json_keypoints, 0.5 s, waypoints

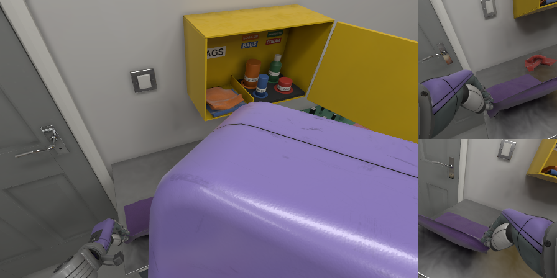R 458 -120 117, 13 34 -93, 99 0 14, 0, tips 13 48 123, 23 50 126, 4 54 128, -13 47 121. L 459 131 124, 13 -34 -93, -99 0 -14, 0, tips 15 -41 125, 22 -51 126, 8 -49 125, -13 -47 122. Base. Camera 109 11 824, 65 -29 -70, -39 -92 2
{"right": {"points": [442.1, -160.9, 228.6, 448.0, -120.1, 115.5, 467.8, -120.2, 118.3], "thumb": [12.7, 48.0, 122.6], "index": [22.5, 50.3, 125.7], "middle": [3.8, 53.8, 128.3], "ring": [-12.8, 46.8, 121.1]}, "left": {"points": [443.4, 171.4, 235.8, 449.1, 130.6, 122.7, 468.9, 130.5, 125.5], "thumb": [14.6, -41.0, 124.9], "index": [21.9, -51.3, 126.0], "middle": [7.5, -48.6, 124.5], "ring": [-12.9, -47.4, 121.9]}, "base": [0.0, 0.0, 0.000]}

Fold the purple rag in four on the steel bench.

{"right": {"points": [493.2, -160.9, 225.8, 486.0, -121.5, 112.3, 506.0, -121.7, 112.7], "thumb": [20.6, 81.4, 101.5], "index": [18.2, 25.5, 113.0], "middle": [5.2, 36.2, 118.1], "ring": [-12.8, 47.7, 121.1]}, "left": {"points": [495.9, 168.4, 232.9, 488.5, 129.1, 119.3, 508.7, 129.1, 119.8], "thumb": [20.7, -82.2, 101.1], "index": [17.9, -24.5, 111.9], "middle": [4.7, -37.8, 118.2]}, "base": [0.2, 0.0, 0.000]}
